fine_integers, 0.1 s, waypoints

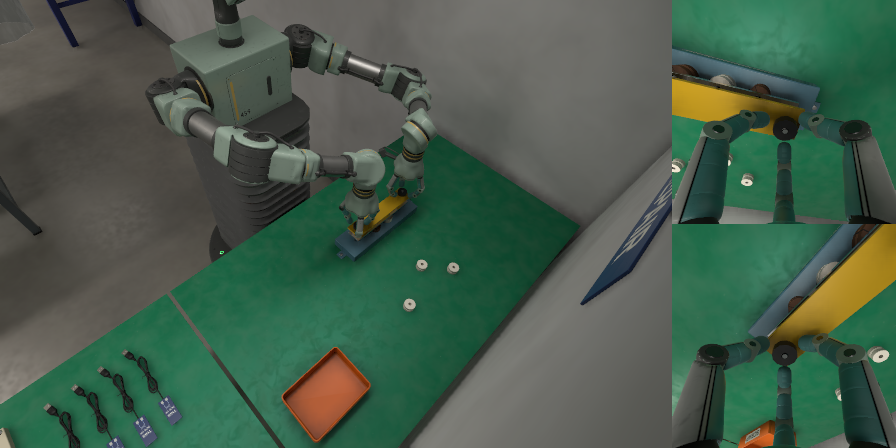R 529 21 907, 0 0 -100, 97 23 0, 39, tips 0 -27 146, 24 13 146, -24 14 146. L 532 220 910, 1 0 -100, -69 72 0, 40, tips 0 28 146, 24 -14 146, -25 -14 146. Base. Camera 914 -495 1787, -40 43 -81, 69 72 4
52931,2119,90738,19524,24558,-27,3913,0,-2718,14583,2428,1326,14630,-2382,1444,14580,53215,22004,91001,-11699,29112,-51,3951,0,2777,14604,2369,-1356,14632,-2465,-1367,14641,0,0,0

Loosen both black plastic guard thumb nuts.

52943,2143,90853,24711,19337,-71,3997,0,-2832,14684,2463,1361,14626,-2491,1393,14679,53161,21958,91167,-4552,31059,-11,4040,0,2811,14610,2382,-1371,14631,-2508,-1409,14628,-44,24,-1
